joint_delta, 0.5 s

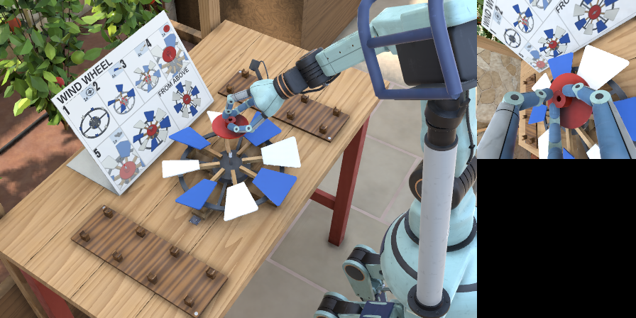R joints 6 -2 129 96 34 56, 476 89 154, 65 48 -59, -47 -35 -81, 21, tips 0 -15 143, 19 8 145, -19 7 145. Torso joints 172. Base. Camera -113 916 1157, 37 -54 -75, -84 -55 -2

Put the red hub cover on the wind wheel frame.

R422483554590485412485t500500500i491498497m509499496
